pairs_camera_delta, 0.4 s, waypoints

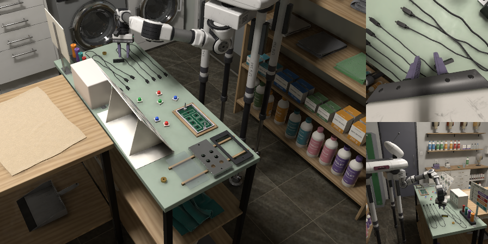R -331 -374 2202, -2 93 38, -100 -5 6, 34. Base. Camera 1287, 2 -74 -68

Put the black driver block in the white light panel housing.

position x=-40 y=-31 z=+44 rotation rx=-19.1 ry=-9.5 rz=-8.6 grip=+44 | base forward=+0 left=+0 turn_left=+0.0
